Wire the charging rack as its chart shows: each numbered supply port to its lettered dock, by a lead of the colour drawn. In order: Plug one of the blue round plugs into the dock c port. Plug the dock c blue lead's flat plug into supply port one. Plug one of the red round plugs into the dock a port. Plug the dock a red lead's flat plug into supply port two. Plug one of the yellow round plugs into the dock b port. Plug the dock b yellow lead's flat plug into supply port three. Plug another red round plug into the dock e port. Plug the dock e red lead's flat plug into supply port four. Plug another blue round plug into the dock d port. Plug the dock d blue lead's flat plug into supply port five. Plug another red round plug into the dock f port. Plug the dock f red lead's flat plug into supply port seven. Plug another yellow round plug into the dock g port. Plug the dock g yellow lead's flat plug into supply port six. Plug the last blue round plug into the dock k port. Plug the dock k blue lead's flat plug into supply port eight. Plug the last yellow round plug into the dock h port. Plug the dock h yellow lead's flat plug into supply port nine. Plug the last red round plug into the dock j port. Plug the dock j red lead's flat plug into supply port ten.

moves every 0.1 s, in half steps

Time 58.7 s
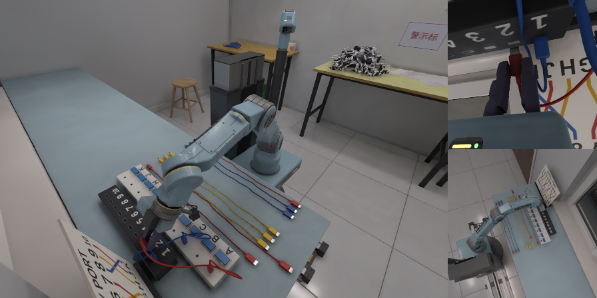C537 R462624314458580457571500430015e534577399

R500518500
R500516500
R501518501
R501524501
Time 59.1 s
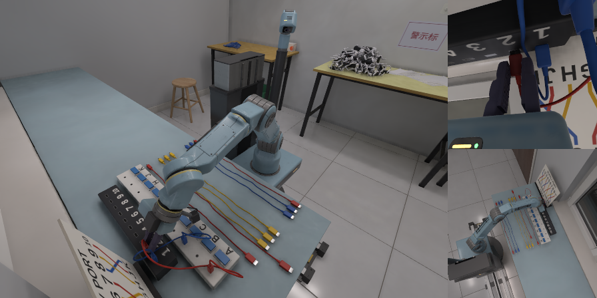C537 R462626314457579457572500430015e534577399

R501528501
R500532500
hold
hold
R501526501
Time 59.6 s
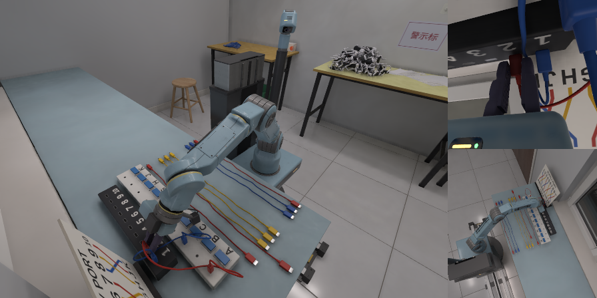C537 R462628314457579456572501430015e535576399

R500530500
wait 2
R500522500
R501514501
R501506501
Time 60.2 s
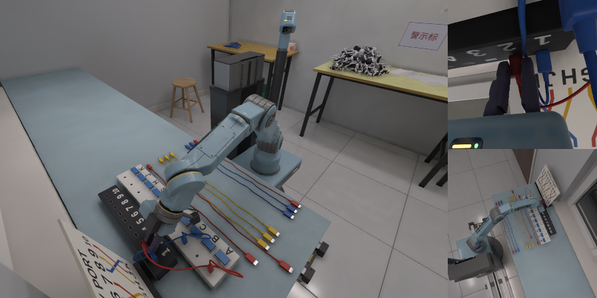C537 R462628314457579456572501430015e535577399

R501498501
hold
R501496501
hold
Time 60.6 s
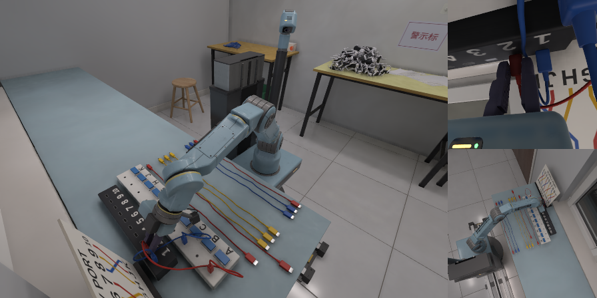C537 R462627314458580457571500430015e534577399

hold
R501498501500500500510
R501498501500500500504
hold
hold
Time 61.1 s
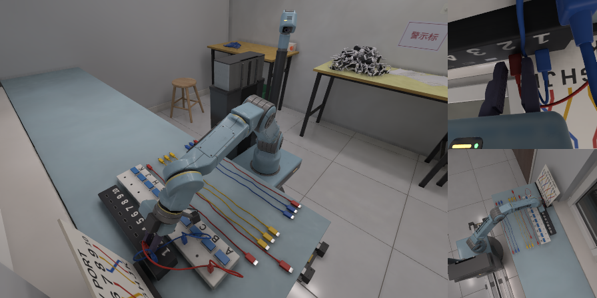C537 R462627314458580457571500430019e534577399

hold
hold
R503494503
R509486508
R517470517
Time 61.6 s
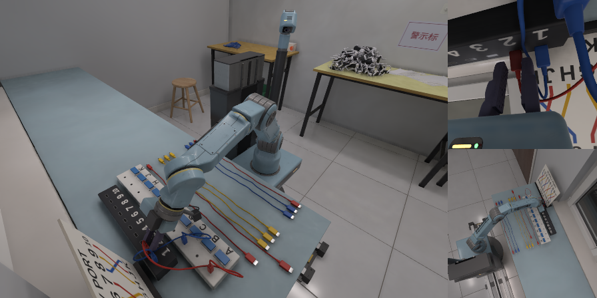C537 R464625315458580457571500430019e535576400

R526452525
R530442529504498501500
R530442532511492500500
R529448531517486500500
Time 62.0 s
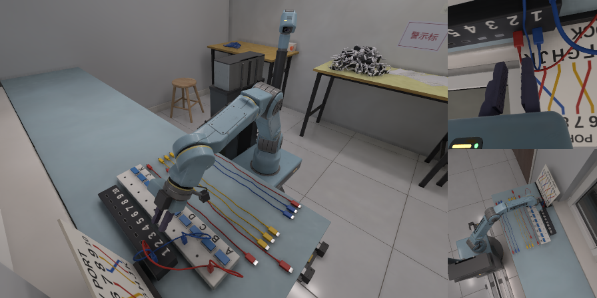C537 R470613322459582460574504433019e540569406

R526454531524482501500
R517470534528480500500
R503484542531480500500
R492492554531480500500
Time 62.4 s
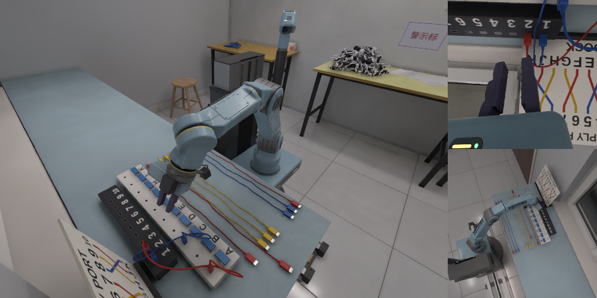C537 R473607331464589473583517447019e541567409

R489500557531478500500
R487500562531478500500
R487502562531478500500
R485502561530480501500
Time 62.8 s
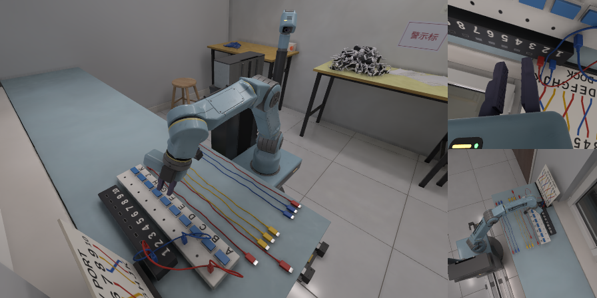C537 R470607344467594488590527467019e539565412

R485502561530480501500
R486500560531478500500
R485500561531478500500
R485502561530480501500
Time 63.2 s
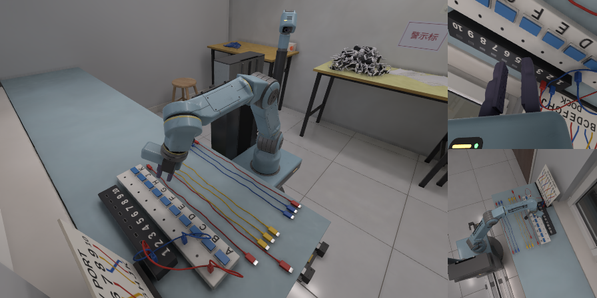C537 R467607358467594504594533489019e538564415

R485498561530480501500
R485498561531478500500
R485500561531478500500
R485498561531478500500
